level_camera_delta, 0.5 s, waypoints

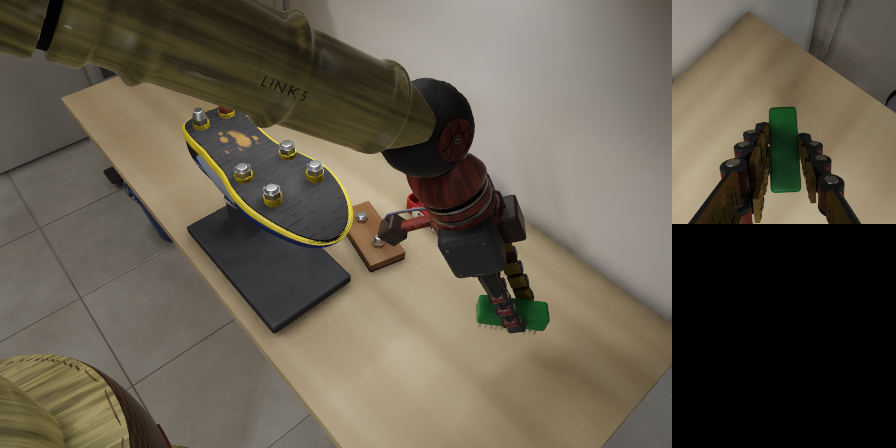R 202 518 329, 47 88 -7, -15 0 -99, 27. Camera 632, 0 75 66, 100 1 0

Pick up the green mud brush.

R416370525500448500492
